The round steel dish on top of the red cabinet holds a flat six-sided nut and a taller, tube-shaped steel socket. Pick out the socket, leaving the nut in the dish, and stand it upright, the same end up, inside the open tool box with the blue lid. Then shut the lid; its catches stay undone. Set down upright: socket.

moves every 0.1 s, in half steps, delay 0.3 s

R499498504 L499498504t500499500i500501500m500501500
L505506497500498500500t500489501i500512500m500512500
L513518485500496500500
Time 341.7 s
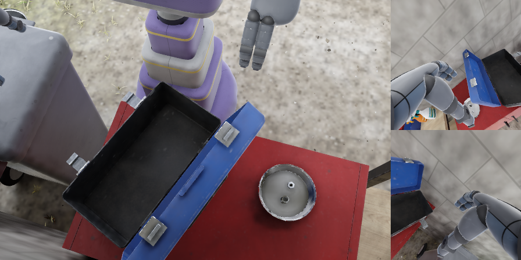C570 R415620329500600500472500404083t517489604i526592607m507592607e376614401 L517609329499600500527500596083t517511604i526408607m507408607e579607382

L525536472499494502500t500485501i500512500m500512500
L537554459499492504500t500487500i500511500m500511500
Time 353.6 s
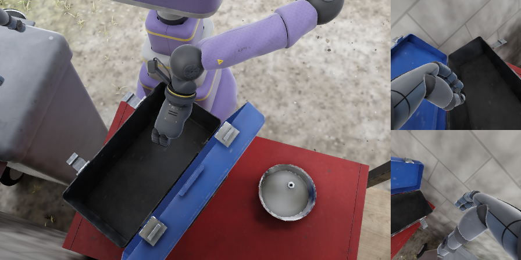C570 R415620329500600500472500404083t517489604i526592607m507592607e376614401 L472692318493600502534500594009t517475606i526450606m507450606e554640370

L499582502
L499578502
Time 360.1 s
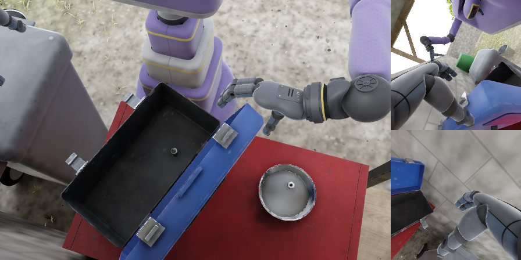C570 R415620329500600500472500404083t517489604i526592607m507592607e376614401 L517647310446582481579541454083t516511604i526408607m507408607e572628377

hold
hold
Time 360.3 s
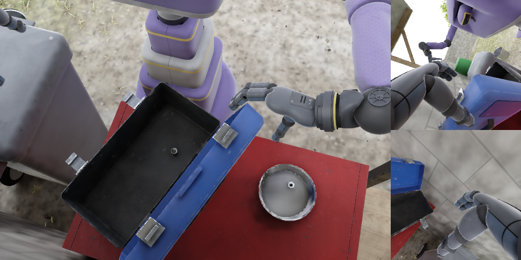C570 R415620329500600500472500404083t517489604i526592607m507592607e376614401 L521649309444581483574540446083t516511604i526408607m507408607e567627373

hold
L499498504
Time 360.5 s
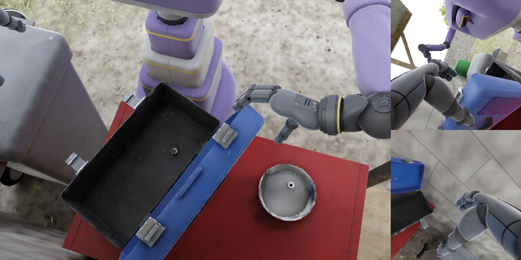C570 R415620329500600500472500404083t517489604i526592607m507592607e376614401 L522649308444581483574539445083t516511604i526408607m507408607e566627373

hold
hold
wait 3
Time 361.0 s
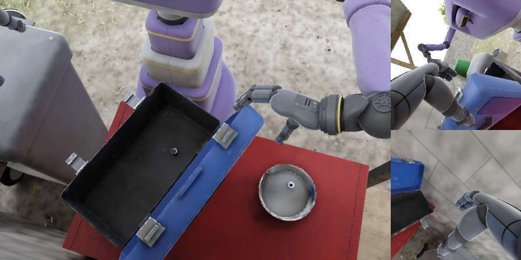C570 R415620329500600500472500404083t517489604i526592607m507592607e376614401 L522649308444581483574539446083t516511604i526408607m507408607e566627373

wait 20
L493512508
L486530512
L483542516e506518508
L482544518
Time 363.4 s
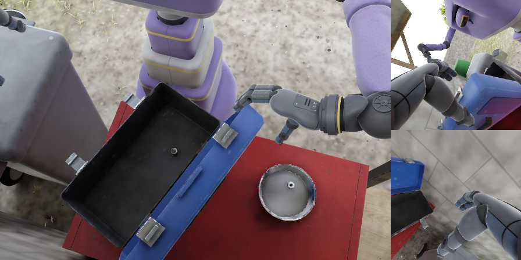C570 R415620329500600500472500404083t517489604i526592607m507592607e376614401 L522650308444581483574539445083t516511604i526408607m507408607e566627373

L482546518
L480544517498500499500
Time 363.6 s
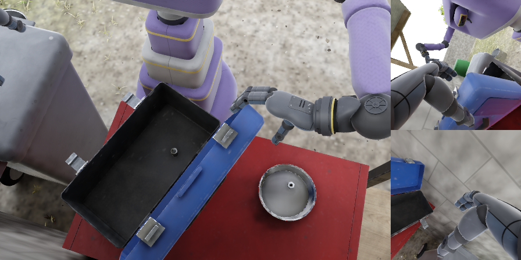C570 R415620329500600500472500404083t517489604i526592607m507592607e376614401 L520655310444581483574539446083t516511604i526408607m507408607e568630374

L472526523494500492500
L464506529490500485500
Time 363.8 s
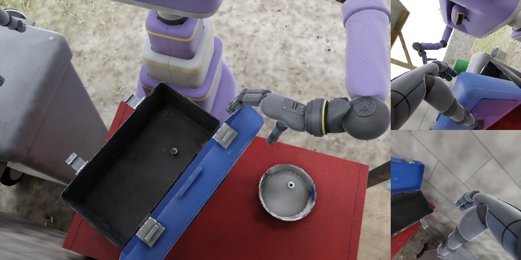C570 R415620329500600500472500404083t517489604i526592607m507592607e376614401 L519659311444581483574539445083t516511604i526408607m507408607e568631375

L459492534487500481500
L453488538485500479500
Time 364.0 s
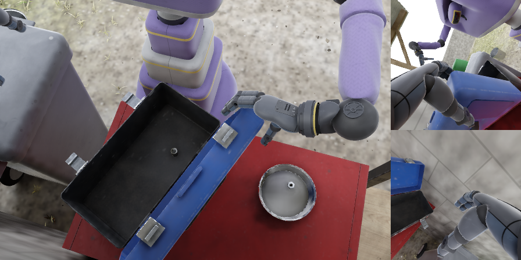C570 R415620329500600500472500404083t517489604i526592607m507592607e376614401 L517664313445581482574538445083t516511604i526408607m507408607e569633376

L451490540483500478500
L449492537486500477500t501499501e508484502
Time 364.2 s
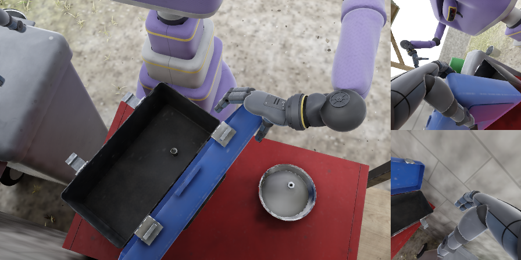C570 R415620329500600500472500404083t517489604i526592607m507592607e376614401 L512664316452585477577529443083t516512604i526408607m507408607e573633379

L452496536486500477500e501482496
L452498536486502477500e496484493
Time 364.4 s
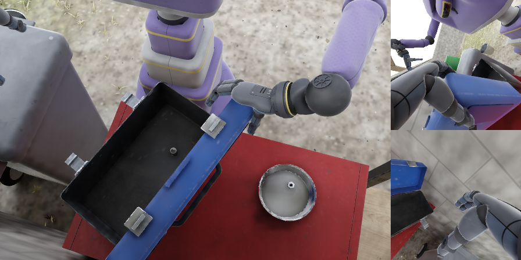C570 R415620329500600500472500404083t517489604i526592607m507592607e376614401 L508663319457586473579521442083t516512604i526408607m507408607e575633380

L452504536486502477500
L452508536488500476500t500498500
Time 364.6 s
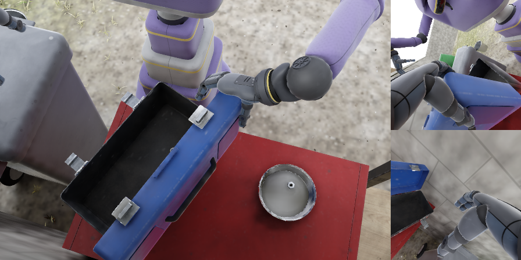C570 R415620329500600500472500404083t517489604i526592607m507592607e376614401 L504663322465588469580511441083t517512604i526408607m507408607e576631381

L452512536488500476500
L451514538486500477500t500499500
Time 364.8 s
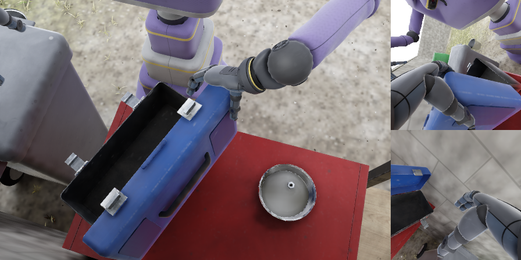C570 R415620329500600500472500404083t517489604i526592607m507592607e376614401 L498663327474589463580498440083t517512604i526408607m507408607e576628380

L454520536486498477500
L454522534486498477500t500501500
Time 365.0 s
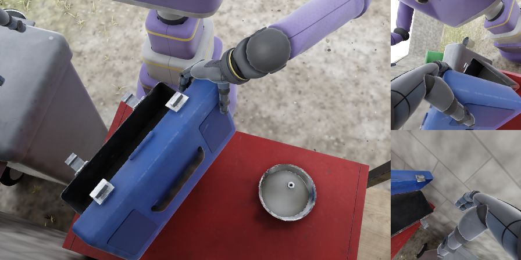C570 R415620329500600500472500404083t517489604i526592607m507592607e376614401 L494664329480589460580491441083t517510604i526408607m507408607e575628379

L457526533487500475500
L457528531487500475500
